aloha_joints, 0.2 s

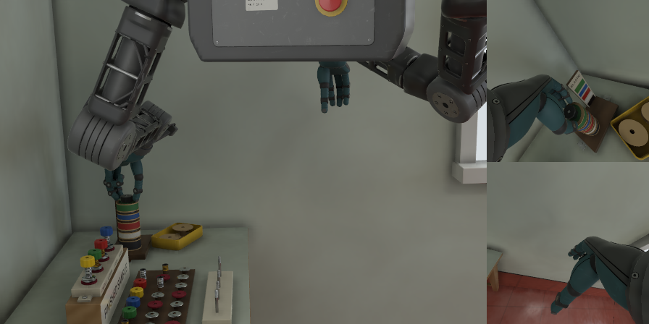R joints 42 2 -56 96 5 -97 56, 525 74 367, 0 0 -100, 100 0 0, 96, tips 15 -12 123, 21 106 124, 4 106 125, -13 107 122. L joints -15 23 15 100 -9 -79 73, 370 554 154, 0 -1 -100, -18 -98 1, 39, tips 15 -20 124, 24 -74 125, 6 -74 126, -10 -40 66. Torso joints 595. Base. Camera -1081 -275 591, 92 33 -21, 33 -94 -3
[-0.258, 0.401, 0.266, 1.743, -0.161, -1.373, 1.282, 0.40, 0.015, -0.020, 0.124, 0.024, -0.074, 0.125, 0.006, -0.074, 0.126, -0.010, -0.040, 0.066, 0.726, 0.033, -0.978, 1.667, 0.085, -1.685, 0.985, 1.00, 0.015, -0.012, 0.123, 0.021, 0.106, 0.124, 0.004, 0.106, 0.125, -0.013, 0.107, 0.122, 0.595, 0.000, 0.000, 0.000]

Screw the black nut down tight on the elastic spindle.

[-0.160, 0.334, 0.270, 1.682, -0.277, -1.516, 1.426, 0.41, 0.015, -0.020, 0.125, 0.024, -0.074, 0.125, 0.006, -0.074, 0.126, -0.010, -0.040, 0.066, 0.725, 0.033, -0.979, 1.668, 0.085, -1.685, 0.986, 1.00, 0.015, -0.012, 0.123, 0.021, 0.106, 0.124, 0.004, 0.106, 0.125, -0.013, 0.107, 0.122, 0.595, 0.000, 0.000, 0.000]
